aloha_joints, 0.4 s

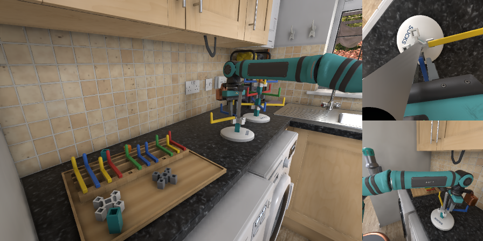R joints -4 15 76 1 95 12, 784 57 110, -11 1 -99, 13 99 0, 22. Base. Camera 132 698 363, 85 -43 -31, -46 -89 -2
[-0.071, 0.260, 1.323, 0.022, 1.663, 0.201, 0.20, 0.000, 0.000, 0.000]

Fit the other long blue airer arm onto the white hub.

[-0.073, 0.262, 1.287, 0.020, 1.689, 0.199, 0.20, 0.000, 0.000, 0.000]
